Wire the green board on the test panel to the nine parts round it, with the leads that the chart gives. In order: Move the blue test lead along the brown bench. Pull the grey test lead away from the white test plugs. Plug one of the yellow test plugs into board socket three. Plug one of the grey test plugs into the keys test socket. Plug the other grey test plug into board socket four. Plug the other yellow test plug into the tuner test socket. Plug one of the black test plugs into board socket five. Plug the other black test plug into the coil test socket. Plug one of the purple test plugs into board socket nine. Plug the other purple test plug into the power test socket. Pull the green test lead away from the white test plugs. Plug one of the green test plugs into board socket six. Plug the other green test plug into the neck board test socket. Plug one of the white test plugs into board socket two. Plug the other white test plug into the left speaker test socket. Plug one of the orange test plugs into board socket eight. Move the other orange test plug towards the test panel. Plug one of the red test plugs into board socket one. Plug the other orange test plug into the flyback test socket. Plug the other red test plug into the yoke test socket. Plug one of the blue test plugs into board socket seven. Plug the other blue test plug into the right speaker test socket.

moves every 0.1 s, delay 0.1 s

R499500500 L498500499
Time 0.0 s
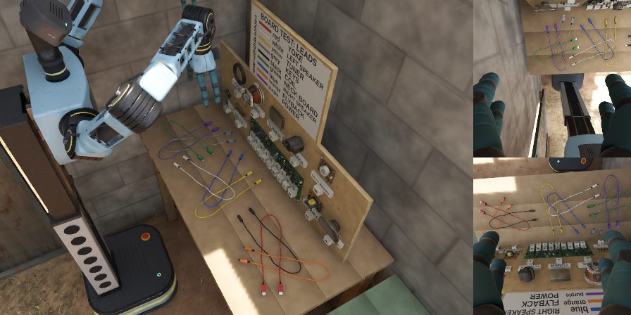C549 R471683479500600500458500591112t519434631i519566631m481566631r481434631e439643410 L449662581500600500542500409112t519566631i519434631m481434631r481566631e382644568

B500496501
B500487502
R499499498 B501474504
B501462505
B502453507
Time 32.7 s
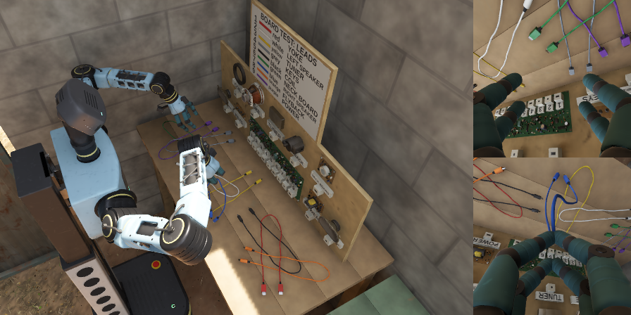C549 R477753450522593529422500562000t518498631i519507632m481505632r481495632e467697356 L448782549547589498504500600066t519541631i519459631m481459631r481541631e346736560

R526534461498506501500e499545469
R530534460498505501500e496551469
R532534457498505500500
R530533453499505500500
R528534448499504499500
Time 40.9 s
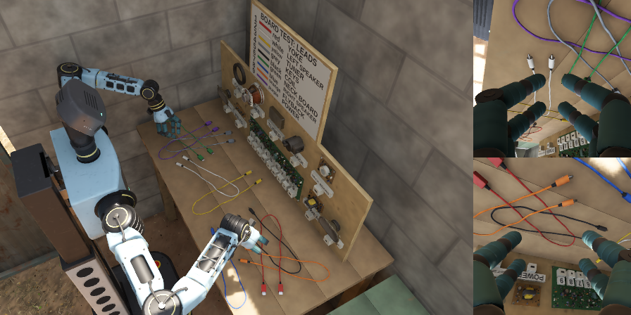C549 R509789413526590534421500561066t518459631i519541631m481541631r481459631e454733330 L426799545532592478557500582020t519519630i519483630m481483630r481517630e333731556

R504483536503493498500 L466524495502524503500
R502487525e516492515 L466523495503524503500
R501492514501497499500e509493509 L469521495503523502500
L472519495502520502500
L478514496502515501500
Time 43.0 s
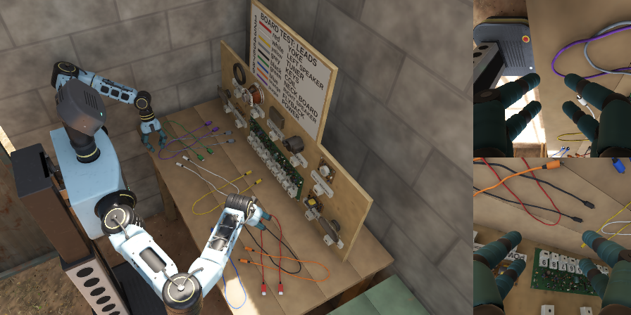C549 R511782428525588539415500553066t518459631i519541631m481541631r481459631e464730338 L407814542515595471589500546026t519521631i519479631m481479631r481520631e330729554

L507526487500507499500
L505525490501506499500
L502520494
L500514496
L500508498
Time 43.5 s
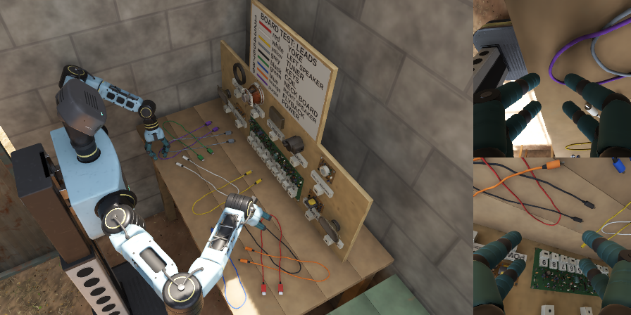C549 R511782428525589539415500553066t518459631i519541631m481541631r481459631e464730338 L409824538513595470593500537026t519521631i519479631m481479631r481520631e335734556

L500504499500500500500
hold
hold
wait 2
L499501499
L499503499
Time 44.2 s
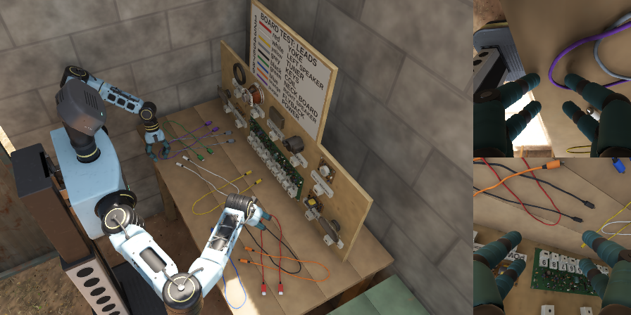C549 R511782428525589539415500553066t518459631i519541631m481541631r481459631e464730338 L409825538512595470593500537026t519521631i519479631m481479631r481520631e336736557

L499504499
L499505500
L499499500
hold
hold
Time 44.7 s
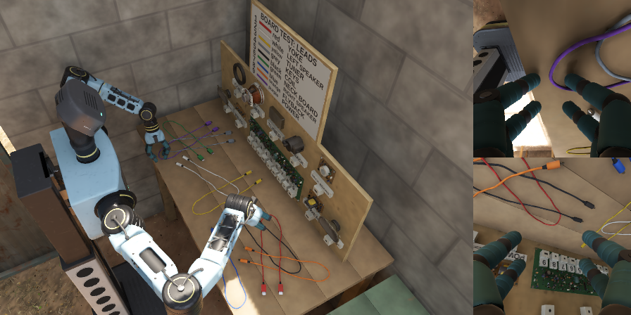C549 R511782428525588540415500553066t518459631i519541631m481541631r481459631e464730338 L409826537512595470593500537025t519521631i519479631m481479631r481520631e336736557

hold
hold
hold
L500500499t500496500i500505500m500505500r500496500
L500501500
Lt500496500i500505500m500505500r500496500
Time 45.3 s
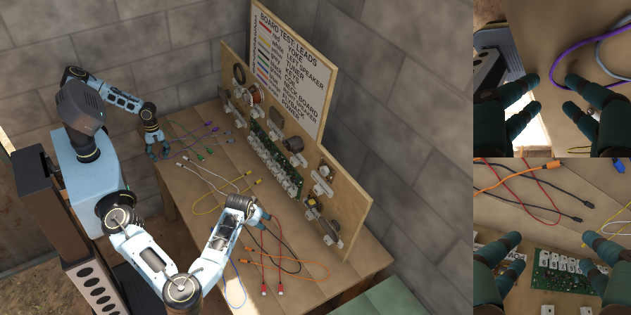C549 R511782428525588539415500553066t518459631i519541631m481541631r481459631e464730338 L409826537512595470593500537025t519520631i519480631m481480631r481520631e336736557

L499502500t500496500i500505500m500505500r500496500
Lt500496500i500505500m500505500r500496500
Lt500496500i500505500m500505500r500496500
Lt500496500i500506500m500505500r500496500
Lt500496501m500505500r500496501
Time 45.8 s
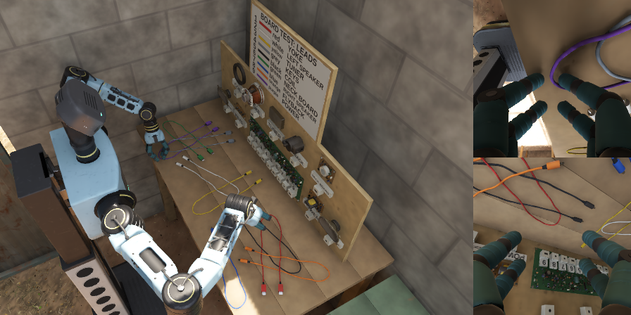C549 R511782428525588540415500553066t518459631i519541631m481541631r481459631e464730338 L409826537512595470593500537015t519514631i519484631m481487631r481514631e336736557

L501502500t500496501i500506500m500505500r500496501
Lt500495500i500507499m500505500r500495500
Lt500494500m500504500r500494500
Li500506500m500503500
Li500505500r500496500
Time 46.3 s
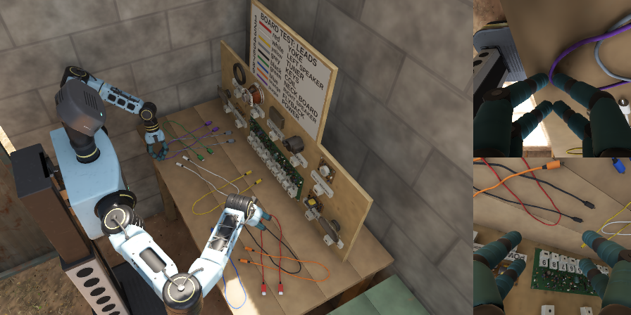C549 R511782428525589539415500553066t518459631i519541631m481541631r481459631e464730338 L410826538512595470593500537002t518507631i519489631m481494631r481508631e336736557

Lt500494500i500505500m500506499r500493499
L498500499i500506499r500493499
L499498499i500507499
L500494500i500508499
L501488500499499500500t500491496i500511495m500511495r500488494
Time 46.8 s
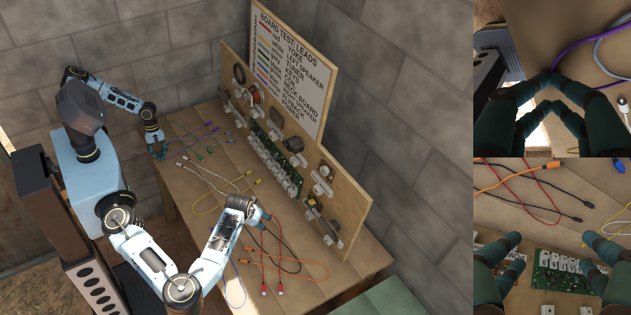C549 R511782428525588539415500553066t518459631i519541631m481541631r481459631e464730338 L410825538512595470593500537000t518504633i519492633m481494633r481506633e336736557

L502480502500497500500t500481489i500526485m500526484r500473484
L504473503500496500500t500473482i500537472m500538472r500462471
L507466505500495500500t500470478i500542465m500542464r500457464
L510461508500495500500r500458464
L511457509500494500500t500502500i500503499m500501499r500500499
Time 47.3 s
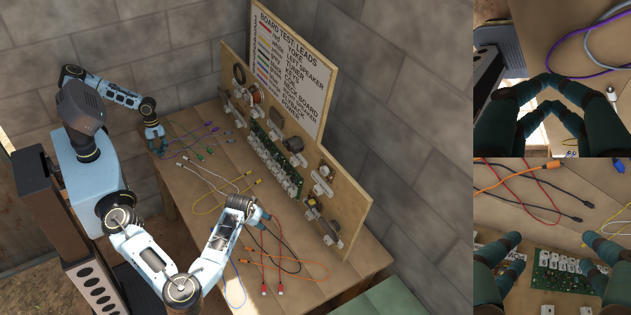C549 R511782428525588539415500553066t518459631i519541631m481541631r481459631e464730338 L411818539513595471591500541000t518502632i519493633m481495632r481504632e334733556

L512455510499493500500t500502500
L512453511499493500500t500502500i500502499m500501499
L513453511500493500500t500500499
L512457510500493500500i500503498
L510463508500494500500t500497498i500505497m500505497r500495497
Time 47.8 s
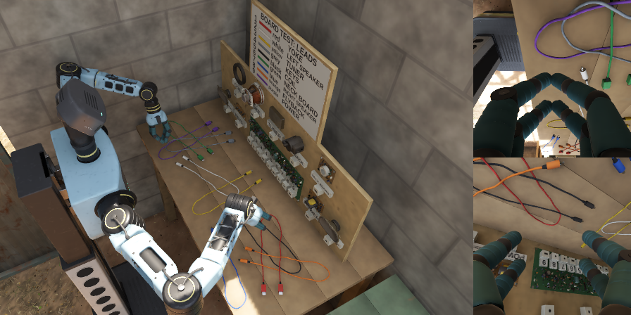C549 R511782428525589539415500553066t518459631i519541631m481541631r481459631e464730338 L416801543516595472587500549000t518506632i519492633m481493632r481507633e333730555

L508471506500495500500m500504498
L505480504i500506497m500505497r500494497
L503488503t500496498i500507497m500506497r500493497
Lm500507497
hold
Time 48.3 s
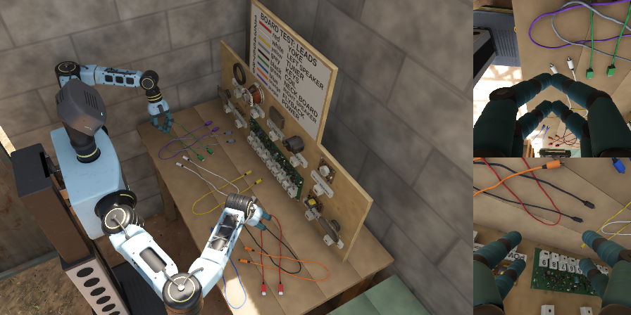C549 R511782428525589539415500553066t518459631i519541631m481541631r481459631e464730338 L419790545518595473584500554000t518505631i519493632m481494631r481506632e333730556

hold
Lm500506497
Lr500494497
L499501499t500497498i500506497m500505497
L496508497500501500500t500502499i500501498m500500498r500499498
L493518494500503500500t500510500i500492500m500491500r500509500
L488531490500506500500t500515500i500486500m500485500r500515500
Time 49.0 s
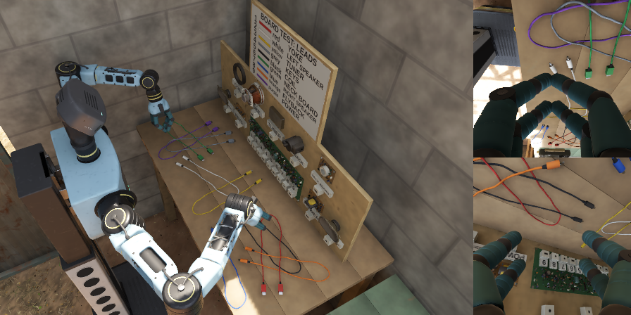C549 R511782428525589539415500553066t518459631i519541631m481541631r481459631e464730338 L419790546518595473584500554000t518506631i519493631m481493631r481506631e334730556

L485543487500508500500i500486500
L482551485500509500500i500491500
L481554484500510500500m500497500
L481554484500510500500i500499500r500501500
L483551486500509499500
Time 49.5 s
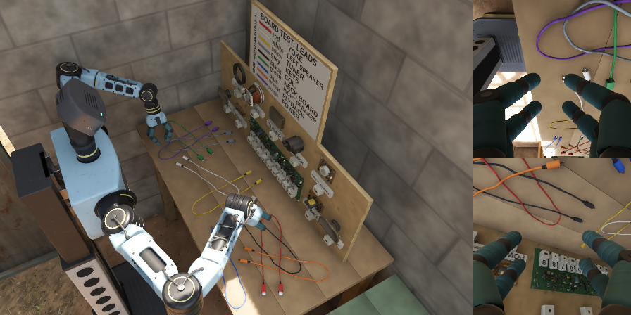C549 R511782428525589539415500553066t518459631i519541631m481541631r481459631e464730338 L414806541514595471589500545025t518521631i519479631m481479631r481521631e333730556

L487544490
L492536493500504500500t500499500i500501500m500501500r500499500
L495528496
L498521498
L499515499
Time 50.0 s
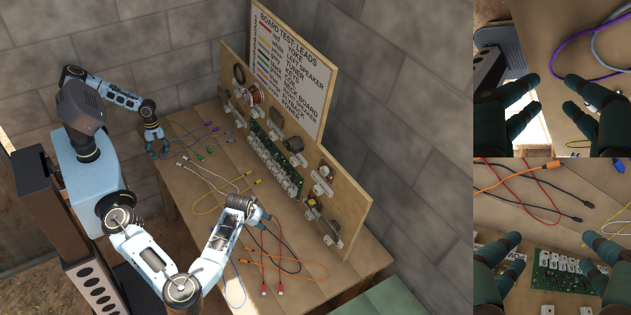C549 R511782428525589539415500553066t518459631i519541631m481541631r481459631e464730338 L410823537512594469593500537025t518520631i519479631m481480631r481520631e335735557

L499510500
hold
hold
L499504500500500499500
hold
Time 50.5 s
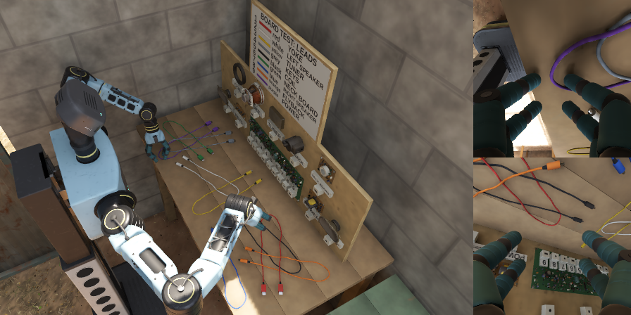C549 R511782428525588540415500553066t518459631i519541631m481541631r481459631e464730338 L409826537512595470593500537024t518520631i519480631m481480631r481520631e337736557

Lt501500501
Li500500501
Lt500496501i500504501m500505500r500495500
Lt500496500
Lt500495500r500495500
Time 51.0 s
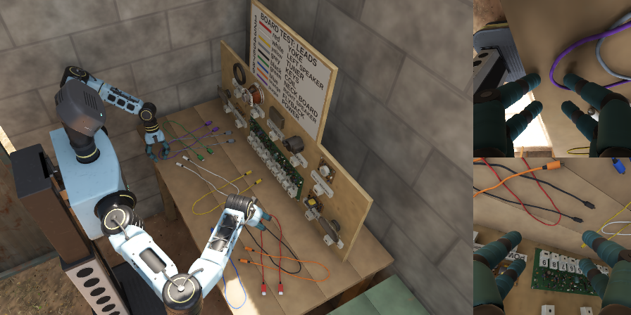C549 R511782428525588540415500553066t518459631i519541631m481541631r481459631e464730338 L409826537512595470593499537024t518520631i519480631m481482631r481518631e336736557

Lt500494500i500505500m500505500r500495500
L500505500t500495500i500505500m500505500r500495500
Lt500495500i500505500r500495500
Lt500494500i500506500m500505500r500495500
Lt500494500m500505500r500495500
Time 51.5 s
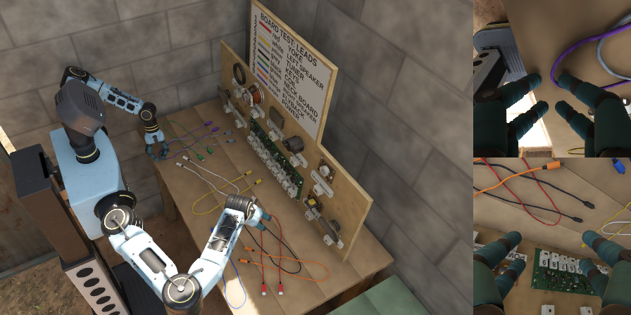C549 R511782428525588540415500553066t518459631i519541631m481541631r481459631e464730338 L409826537512595470593500537016t518513631i519481631m481489631r481511631e336736557

Lt500494500m500505500r500495500
Lt501494500i500501500m500505500r500495500
Lt501494498i500510497m500508497r500492497
Lt501484491i500528487m500524486r500476485
Lt500476484i500541475m500536473r500464472
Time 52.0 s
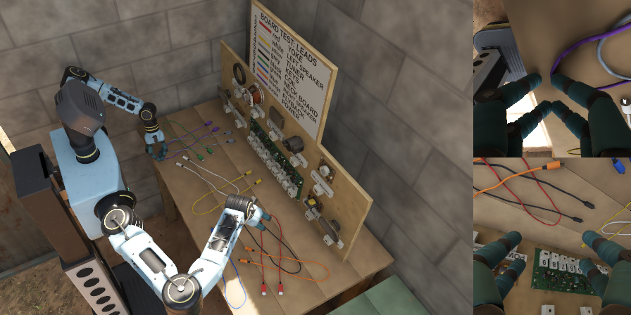C549 R511782428525588540415500553066t518459631i519541631m481541631r481459631e464730338 L409826537511595470593500537006t519505631i519482631m481494631r481506631e336736557

Lt500478484i500538474m500538469r500462468
Li500535476
Lt500480486
hold
hold
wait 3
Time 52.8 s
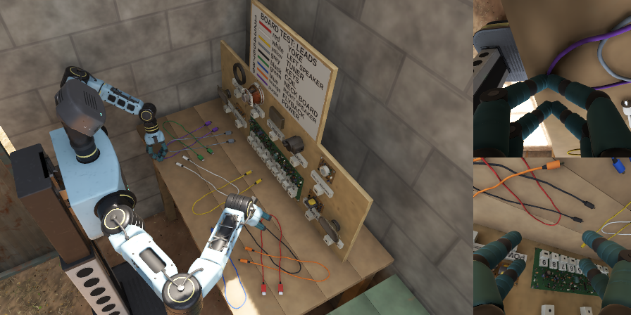C549 R511782428525588540415500553066t518459631i519541631m481541631r481459631e464730338 L409827537512595470593500537000t519500628i519490628m481495630r481505630e337736557

hold
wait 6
L501500501
L501497501
L501492501
L500487501500499500500
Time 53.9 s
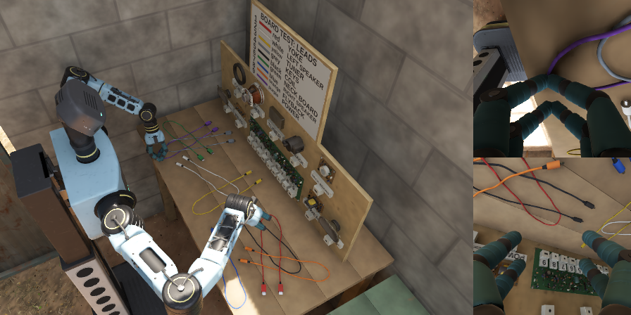C549 R511782428525588540415500553066t518459631i519541631m481541631r481459631e464730338 L409827537512595470593500537000t519500628i519490628m481495630r481505630e337736557

L500483500t500484490i500528483m500531477r500468477
L500482500t500489494i500521489m500524485r500475484
L500485500500499500500t500493496i500515493m500518489r500481489
L500488500t500493496
Lt500491496i500517492m500521488r500478488
